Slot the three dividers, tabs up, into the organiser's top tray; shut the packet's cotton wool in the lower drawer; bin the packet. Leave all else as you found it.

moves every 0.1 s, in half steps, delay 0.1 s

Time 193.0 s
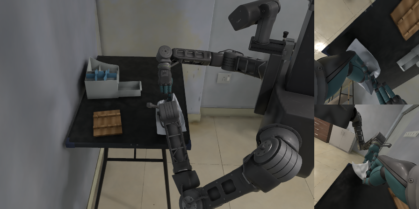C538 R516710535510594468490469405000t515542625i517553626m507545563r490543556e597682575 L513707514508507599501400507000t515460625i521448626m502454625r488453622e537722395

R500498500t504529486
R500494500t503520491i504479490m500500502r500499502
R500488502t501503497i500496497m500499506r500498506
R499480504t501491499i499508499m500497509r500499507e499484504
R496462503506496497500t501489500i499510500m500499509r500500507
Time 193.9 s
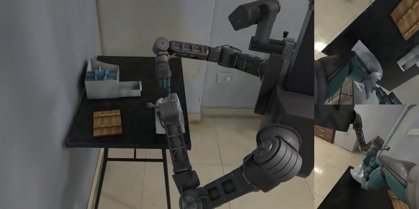C538 R515699534517596477494478403008t515530624i515564625m507543573r490540566e592676574 L513707514508507599501400507000t515459625i521448626m502454625r488453622e537722395

R490474485515490490500i500498500
R497484492
R500494498
hold
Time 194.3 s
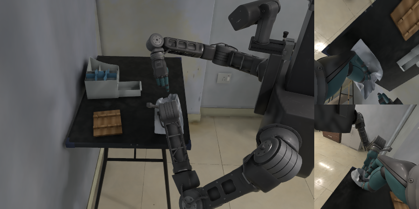C538 R513694532524596486499486401007t515531624i515562625m507543574r490540566e584671570 L513707514508507599501400507000t515459625i521448626m502454625r488453622e537722395

hold
R495500495510496503500
R490500487523494505500
R487498480531492508500
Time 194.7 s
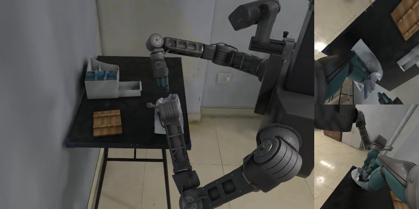C538 R513694532523597492500491400007t515531624i515562625m507543574r490540566e583671570 L513707514508507599501400507000t515459625i521448626m502454625r488453622e537722395

R485500480534494509500
R487498482529494508500
R490500487523496507500
R495500493513496504500
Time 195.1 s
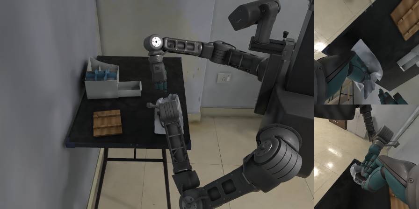C538 R510694529518598512504511401007t515531624i515562625m507543574r490540566e579667567 L513707514508507599501400507000t515459625i521448626m502454625r488453622e537722395

R497500496504498501500
hold
hold
R506502499491502505500e516502514
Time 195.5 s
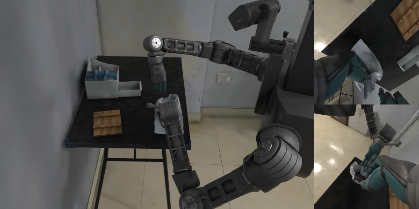C538 R509694528517597518505517402007t515531624i515562625m507543574r490540566e578666566 L513707514508507599501400507000t515459625i521448626m502454625r488453622e537722395

R512504496481504511500t501507498i501494498r500500499
R518506495474506514500t500502500i500499500r500500501
R519508493468508517500t501509498i501492498m499500499r500500499
R519508491466508517500t502517494i503484494m500500497r500500497
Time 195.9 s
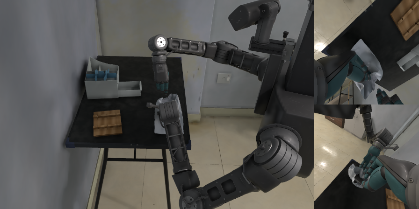C538 R511695527509600504501504400002t516534624i516559624m507543574r490540566e583668570 L513707514508507599501400507000t515459625i521448626m502454625r488453622e537722395

R517508493466506517500t499497501i499503501m500500501r500501500
R515508494470506516500i499508503m500500502r500500502
R514510496474506514500r500500502
R510520497483504509500t500497501
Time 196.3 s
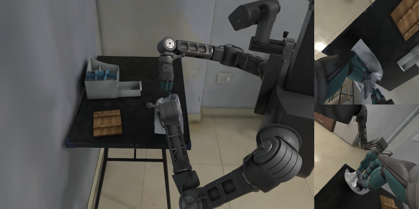C538 R514696524496598482497482402002t515534624i516559625m506543574r490540566e595675576 L513707514508507599501400507000t515459625i521448626m502454625r488453622e537722395

R504530499
R500532500498500500500
R500532502
R501530504e506504501
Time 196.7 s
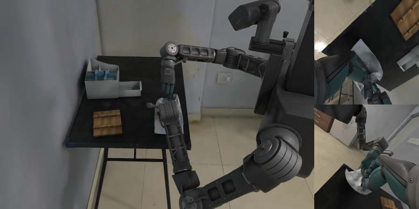C538 R515701524494597476497476403004t515533624i516560625m506543575r490540566e599679577 L513707514508507599501400507000t515459625i521448626m502454625r488453622e537722395

R499526506
R499522506
R499522506498500500500i499501500
R499520504492502501500
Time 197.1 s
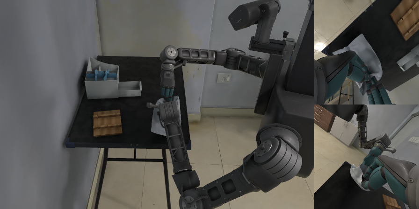C538 R515707525494597476497476403004t515533624i516560625m506543575r490540566e600681577 L513707514508507599501400507000t515459625i521448626m502454625r488453622e537722395

R501518504486502502500
R502518502482504505500
R500516500482504505500
R500510500488502502500
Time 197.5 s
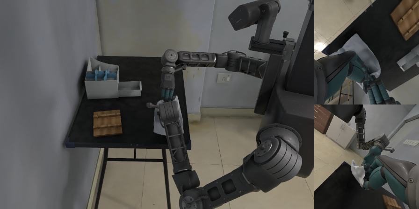C538 R515711526491594467495466406004t515533624i515561625m506543575r490540566e603684577 L513707514508508599501400507000t515459625i521448626m502454625r488453622e537722395

L500498500502500500500
hold
hold
hold
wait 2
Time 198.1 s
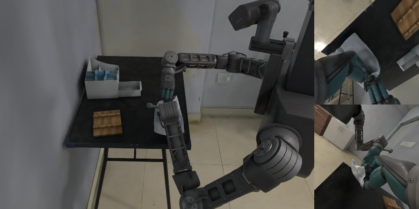C538 R515712526491593463495463407004t515533624i515561625m506543575r490540566e604686577 L513707514508507599501400507000t515459625i521448626m502454625r488453622e537722395

Rt500499500
R502502498 L500500500
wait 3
R500502498492498497500t499499500
R497506494485494494500
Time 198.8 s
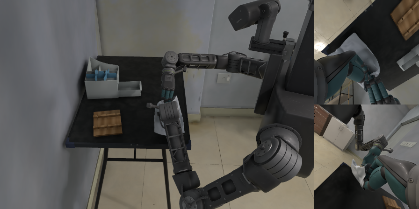C538 R515712525491593463495463407004t515533624i515561625m506543575r490540566e604686577 L513707514508507599501400507000t515459625i521448626m502454625r488453622e537722394

R497508490478492491500
R496510488474490490500i500501501
R496512488472490490500
R496512488474490490500t500501500
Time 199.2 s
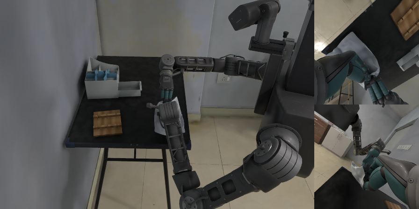C538 R515713524497588452497452412005t514532624i516560625m506543575r490540566e600689574 L513707514508507599501400507000t515459625i521448626m502454625r488454622e537722394

R498510488478490491500i499502500
R499508490485492492500
R499506492493496495500i499503500
Rt501501500i499504500
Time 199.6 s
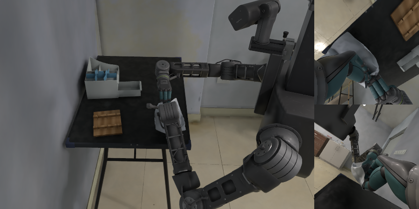C538 R515714522506578437499437422004t514532624i516559626m506543574r490540566e596693570 L513707513508507599501400507000t515459625i521448626m502454625r488454622e537722394

hold
Rm500501500
Ri499505501
hold
R499502496i499505501
R499492506506500499500e497484508
R497478521512500500500
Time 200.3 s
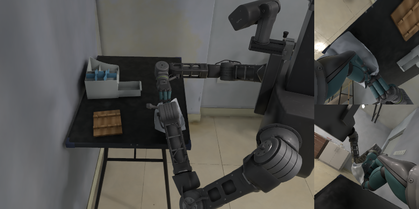C538 R514714522507576436499436423004t515533624i516561625m506544574r490540566e595694569 L512707513508507599501400507000t515459625i521448626m502454625r488454622e537722394

R496468531516500500500t501500500i499504501
R495468537516500500500m500499500 L500500502498500500500
R494478545512502498500t500499500i500498500 L499504494488502502500
R492486556508504497500 L500506486478502501500
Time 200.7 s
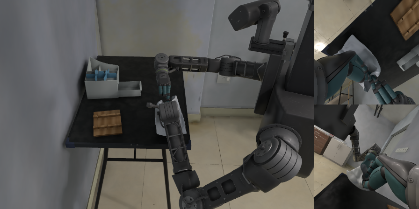C538 R514709528507582444499444417006t516533624i515564626m506544575r490540566e594688572 L513707514508508599501400508000t515459625i521448626m502454625r488454622e537722395

R490502560503506495500i500497499 L499508480470504502500
R492512554497506496500 L499510480464504503500
R496512531497504496500i500499500 L499516482460504504500t503473488i498518492m502506496
R499506510 L500520486462504503500t503476490i499516493m502505497
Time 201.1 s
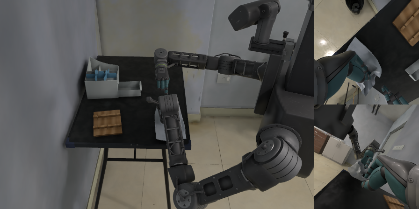C538 R512709539508583445494445417005t515532624i515561625m506543574r490540566e593686572 L513710510510527596503404527000t515459625i521448626m502454625r488454622e531717397

L499530496468502503500t502478491i498515494
L501540506472500504500t499485494i495510496m501502499
R500500500 L501544510474500504500t499484494m501503499
L501544510476500503500
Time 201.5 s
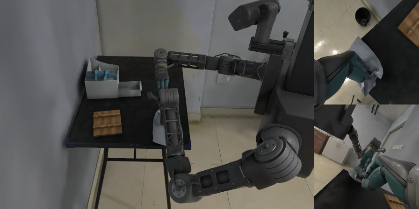C538 R512710540508583444493445417005t515532624i515561626m506543574r490540566e592686571 L513718509510551585506414551000t516459625i523449626m504454624r488454622e527712403

L501542510478500501500i498511496
L499536508480500501500e495486523
L501522506488500502500e494488515
L500508502
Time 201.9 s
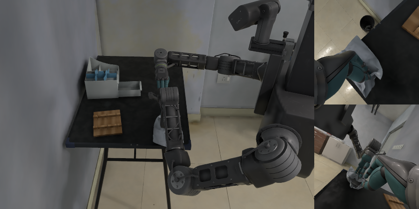C538 R512710540508583444493445417005t515532624i515561626m506543574r490540566e592686571 L513726511509564577507423563000t516460625i522449626m504454625r488454622e527710408

hold
hold
hold
R503516490490502499500 L500500486
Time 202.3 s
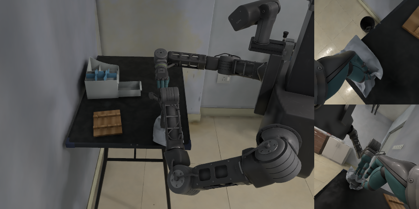C538 R512710540508583444493445417005t515532624i515561626m506543574r490540566e592686571 L513727511509564576508423563000t516460625i522449626m504454625r488454622e526709409

R505530477480502501500 L500500472
R508540469478502501500 L501502464
R506532473480502501500e507524493 L499500468
R502520486 L499500482
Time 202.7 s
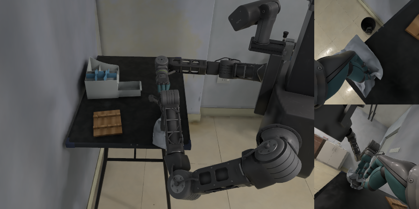C538 R513715535507575434492435424005t515532624i515561626m506543574r490540566e594691570 L513727505509564576508423563000t516460625i522449626m504454625r488454622e526710405

hold
hold
hold
Lm500503498r500499500
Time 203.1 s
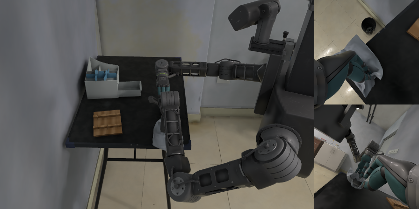C538 R513717534507573432492432427005t515532624i515561626m506543574r490540566e594692570 L513727504509564576508423563000t516460625i522449626m504454625r488454622e526711402

Lt500491496i498504498m500497499r499494501
Lt499505499i499490501m500486501r500489500
Lt499514500i499485500m500480501r499481500
Lt500515500i500481500m500483500r500485500
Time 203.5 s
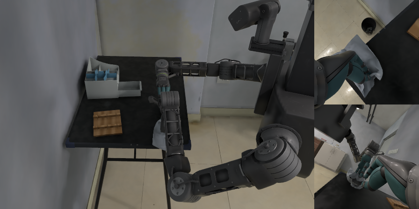C538 R513717534507573432492433427005t515532624i515561626m506543574r490540566e594692569 L513727504509564576508423563000t515462624i521447626m504446625r487446622e526711403

Lt500511500i500488498m500490500r500490500
Lr501495500
Li500499499
hold
hold
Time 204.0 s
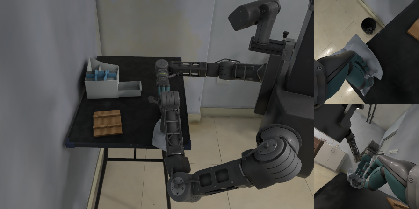C538 R513717534507573432492433427005t515532624i515561626m506543574r490540566e594692570 L513727504509564576508423563028t515475624i521432625m504432625r488431622e526711403

hold
L500498500
L500496500
L500492500
L499490496
L499484492e489490494
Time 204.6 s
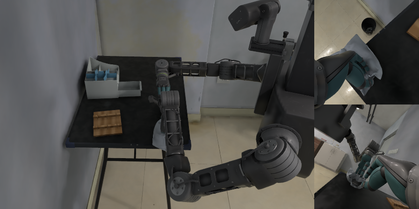C538 R513717534507573432492433427005t515532624i515561626m506543574r490540566e594692570 L513726504509564576508423563028t515475624i521431625m504432625r488431622e526711403

L498480486e484482488
L497474480e479476481
L498470470
L501472449504500499500
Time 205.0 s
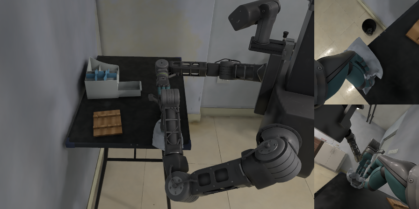C538 R513717534507573432492433427005t515532624i515561626m506543574r490540566e594692569 L512722501509564576508423563028t515475624i521431625m504432625r488431622e523708400

L507476434510500499500
L507486450
hold
hold
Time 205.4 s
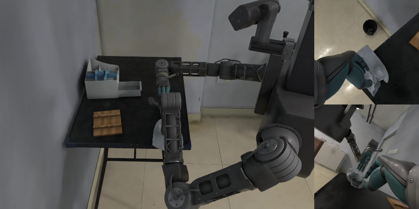C538 R513717534507573432492432427005t515532624i515561626m506543574r490540566e594692569 L513717490509560579507420560028t515475624i521431625m504432625r488431622e523709390

hold
hold
hold
Rt500499500i500502500
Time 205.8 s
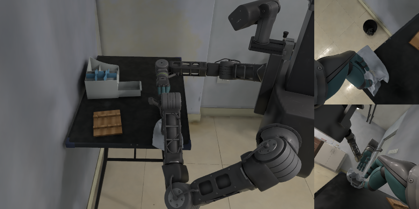C538 R513717534507573432492433427005t515532624i515561626m506543574r490540566e594692570 L513717491509560579507420560028t515475624i521431625m504432625r488431622e523709390

Rt499490502i500513502m499501511
Rt499474502i503529502m498513533
Rt500463500i506535500m499542547
Rt501466497i505529497m500554538
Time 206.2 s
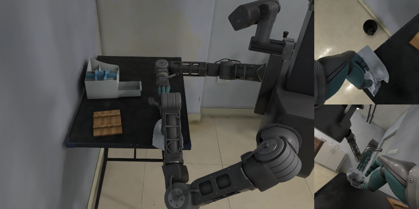C538 R513717534507573432492433427014t515527626i515569627m506543582r490540566e594692569 L513717491509560579507420560028t515475624i521431625m504432625r488431622e523709390

Ri506517496m502548516
Rm502527502
Rt500497499
Ri501504499
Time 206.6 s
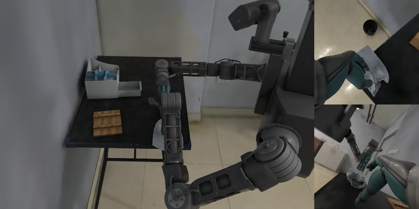C538 R513717534507573432492433427096t515489623i523602626m506603626r490540566e594692569 L513717491509560579507420560028t515475624i521431625m504432625r488431622e523709390

hold
hold
hold
hold
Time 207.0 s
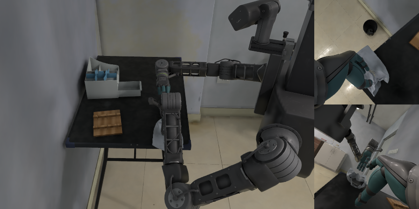C538 R513717534507573432492433427096t515488623i524605625m507606626r490540566e594692569 L513717491509560579507420560028t515475624i521431625m504432625r488431622e523709390

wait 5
R500498500496500501500t500506502i500496501m500496500 L502508469510500499500
R500496500490500501500t500517502i500487501m500488500 L503514435518500497500
R500496498488502502500t500515501i500489500 L506522404524500497500
R499496496490502499500i500493499m500489500 L507526394530500496500
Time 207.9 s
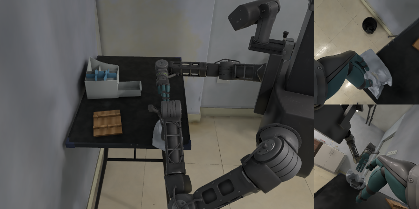C538 R513716535506571430492430429090t515495625i524598627m507601626r490540566e594693569 L513718485510555583507417555028t515475624i521431625m504432625r488431622e526712381

R498494500490502499500t499507499i500492499m500489500 L506538402534500495500
R498494502490502501500t499512500i500489500m500489500 L505550421536500497500
R500496502490502501500t500513500i500489500m500488500 L505562449538500497500
R500496502490500501500t500511500i500488500m500488500 L504570471536498497500e582500424
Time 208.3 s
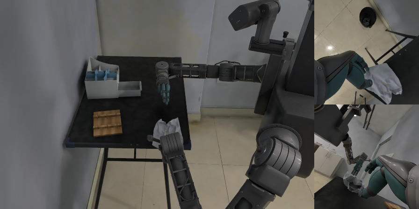C538 R513715534504565424492425435057t515511625i524583626m507585626r490540566e594694568 L515726464511531594504405531028t515475624i521431625m504432625r488431622e543715351

R498496502490500501500t500501500i500498500m500498500 L500566486530498498500
R496494503490502501500t501516497i499491499m500491498r500500498 L499550492524498499500
R498494500490502501500t500503500i500496500m500495500r499500500 L499528496514498498500
R500494500490502501500t500501500i500498500m500498500r500500501
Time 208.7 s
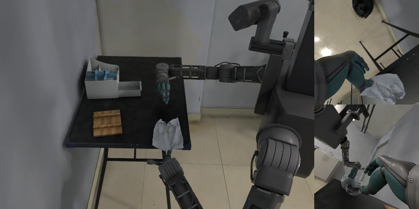C538 R512714534503559420492420441035t515524624i523574625m507574625r490540565e594696567 L515737461510511599501401511028t515475624i521431625m504432625r488431622e557716340

R500496500490500501500t501514497i500491499m499492498r500500499 L498500500
R498496500490500501500t500498500i500499500m500499500r500500501
R496494501490502501500i500501500e496514488
R498494500490502501500r500500501
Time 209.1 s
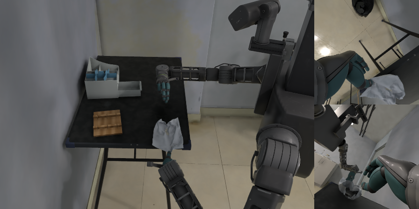C538 R512712534502553415493416447026t515528623i523569625m506570625r490540566e594697566 L515738461510510599501401510028t515475624i521431625m504432625r488431622e558716339

R500496500490502501500
R500496500490500501500m500501500e498516488
L500500500
R500500500498500498500
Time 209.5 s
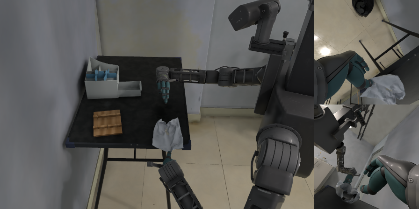C538 R512711534501547412493412453036t515521624i523572625m506572625r490540566e593700564 L515738461510510599501401510028t515475624i521431625m504432625r488431622e558716339

hold
hold
L496500517
L495498533
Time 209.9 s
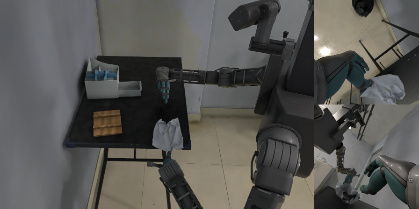C538 R512711534501547412492412453036t515521624i523572625m506572625r490540566e593701564 L515738461510510599501401510028t515475624i521431625m504432625r488431622e558716339

L494496543
L494498539
L495500523
hold
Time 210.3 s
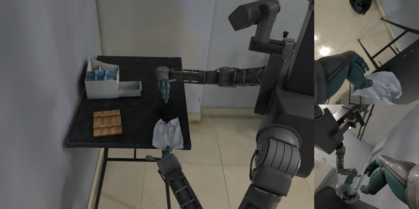C538 R512711534501547412492412453036t515521624i523572625m506572625r490540566e593701564 L514737469510510599501401510028t515475624i521431625m504432625r488431622e555720346

R500500498
hold
Lt500495501i500503501m500505500r500506500
Lt500495501
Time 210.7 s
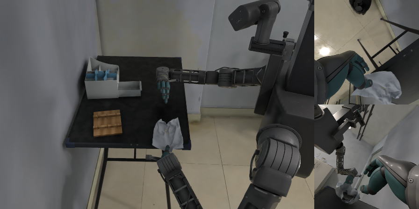C538 R512711534501547412492412453036t515521624i523572625m506572625r490540566e593701564 L514737469510510599501401510028t515475624i521432625m504432626r488431622e555720347

Lt500495500i500504500m500506500r500506500
Lt500493500i500506500m500506500r500506500
Lt500494500i500506500m500506500r500506500
Lt500494500i500506500m500506500r500506499
